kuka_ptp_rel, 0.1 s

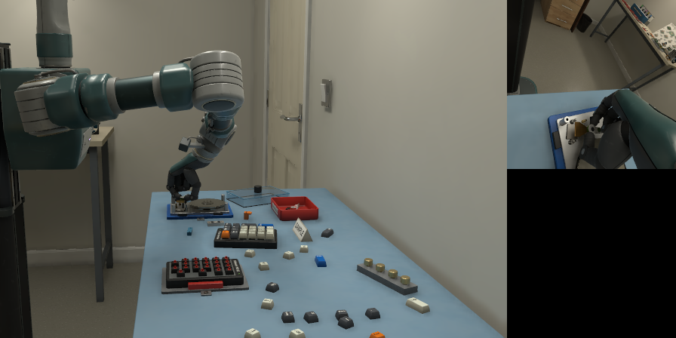R joints 101 18 -115 109 -49 46 111, 332 101 882, 0 0 -100, -72 70 0, 4, tips 18 32 106, 18 58 107, 6 43 67, -10 42 60, -21 40 54. Torso joints 651. Base. Camera 297 -1285 1246, 15 97 -20, 99 -15 1

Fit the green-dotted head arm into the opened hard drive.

PTP_REL {A1 -0.26, A2 -0.08, A3 -0.19, A4 -0.11, A5 -0.20, A6 -0.19, A7 -0.09}
GRIP(2.2)
